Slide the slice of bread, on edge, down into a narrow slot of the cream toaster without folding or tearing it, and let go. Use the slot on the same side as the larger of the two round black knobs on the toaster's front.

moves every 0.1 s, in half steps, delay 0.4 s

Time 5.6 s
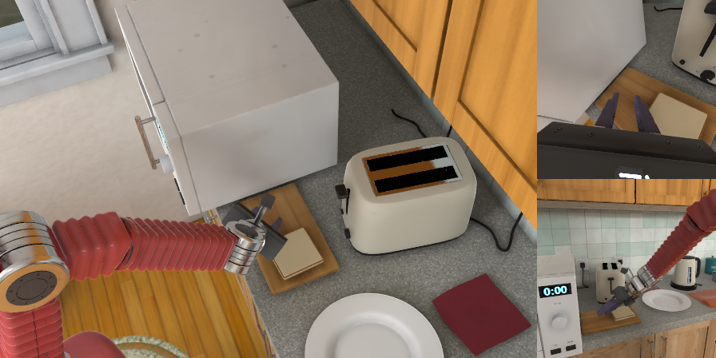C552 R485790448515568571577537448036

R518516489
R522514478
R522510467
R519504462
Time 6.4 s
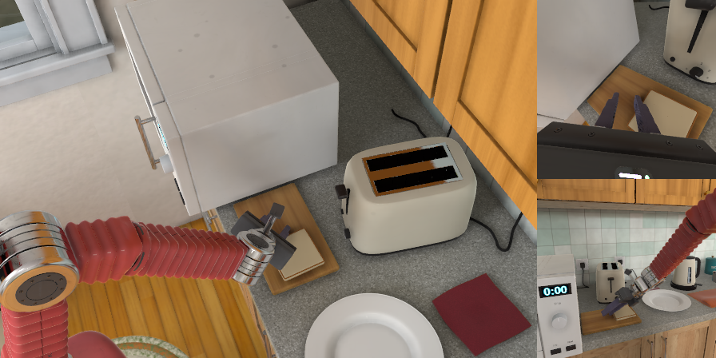C552 R490792443515568572577537448036

R503492495502502502500
R498478502505506505500
R499472494508512513500
R500472478511518518500
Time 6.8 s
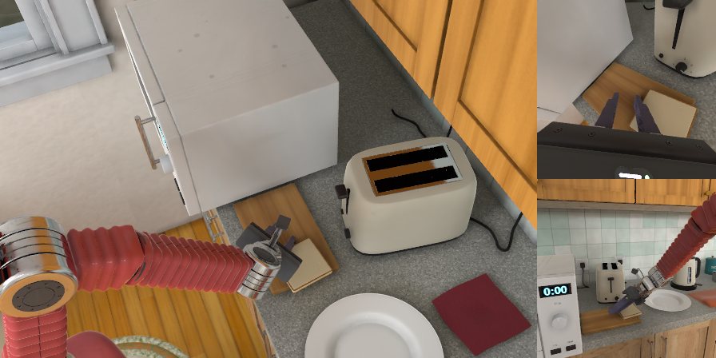C552 R492792436515568572577537448036

R505482460517522523500
R505490450517524525500
R510498443517524527500
R510498443517522527500
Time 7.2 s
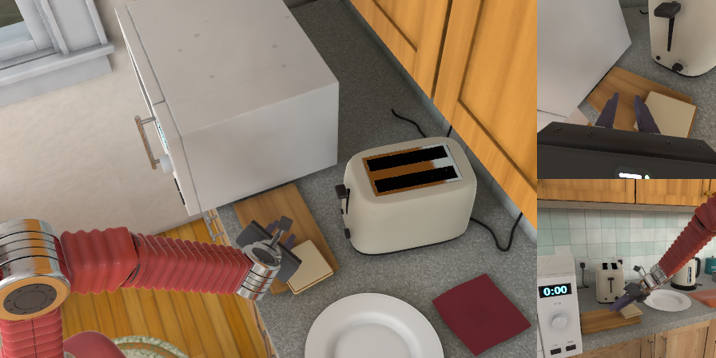C552 R493788435516566573572543446036

R510500443518522529500
R510500443518520529500
R510500441518520529500
R510502441517520527500
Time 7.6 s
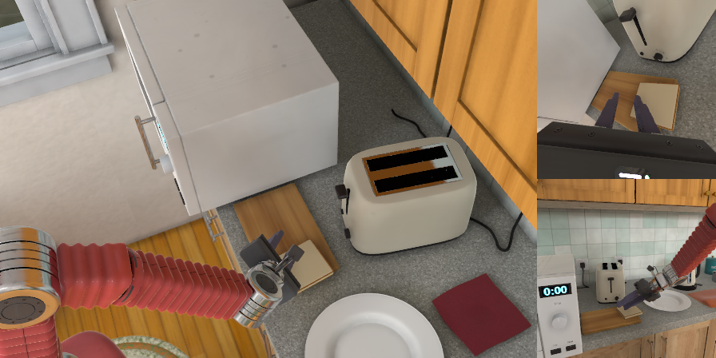C552 R494785425517560578554561442036

R508502442518520529500
R510504441518518529500
R510510445518518529500
R509518451517516527500
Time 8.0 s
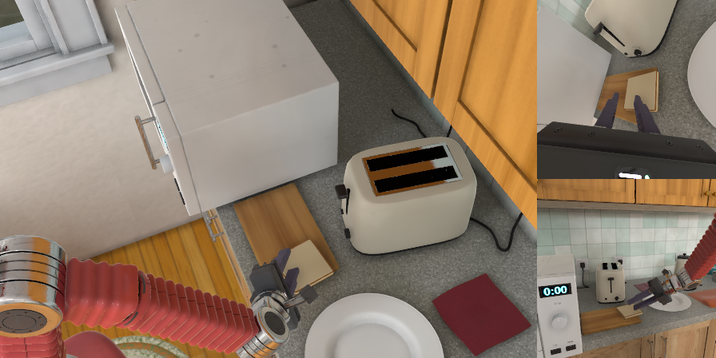C552 R496785414517554583531577444036

R507532470515514526500
R507540484513512524500
R504538497507508517500
R502528500
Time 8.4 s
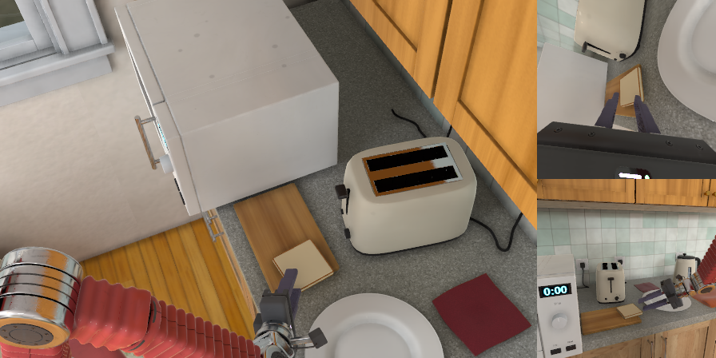C552 R498785403517547586511586450036

hold
R500506500
hold
hold
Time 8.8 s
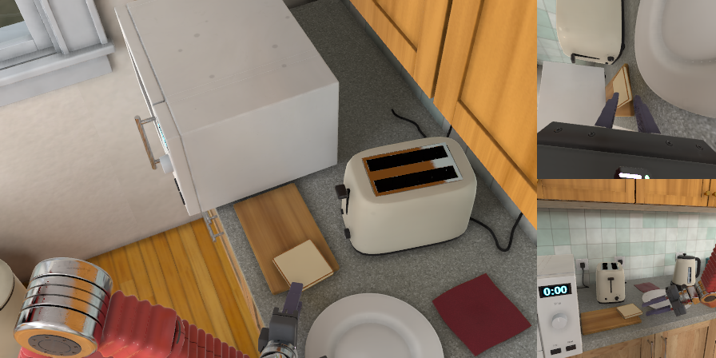C552 R499793399517542589492591458036

R500504500
R500506500
R500508500502500500500
R500508500
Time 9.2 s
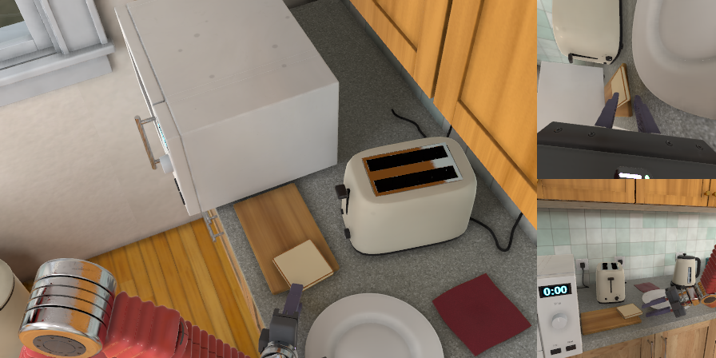C552 R499794399517543589492591458036

R500508500
R498508500
R500502500
hold
